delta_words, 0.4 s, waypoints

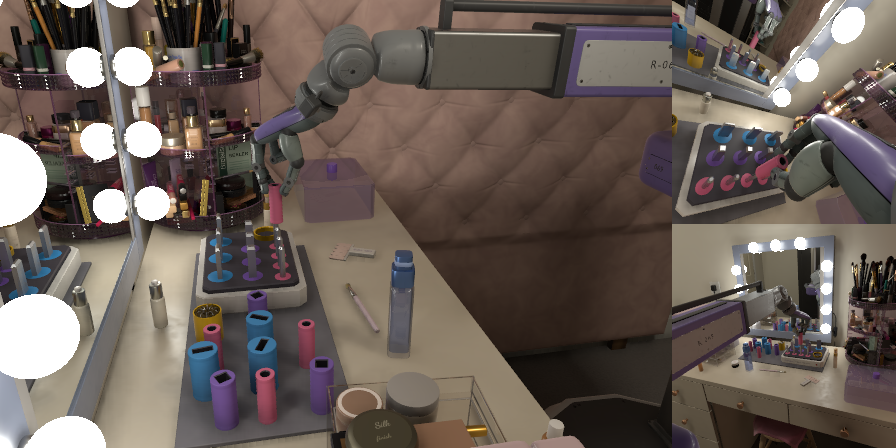R -92 278 796, -1 100 2, -91 -2 42, 13, tips 15 35 122, 24 63 123, 6 61 123, -8 28 65, -17 31 57. Camera 447, 0 40 92, 100 0 0

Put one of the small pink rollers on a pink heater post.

R right 2 down 34 tipaway 2 tipleft 1 close 13t501517493i499492498m500490496r500500500l501500501
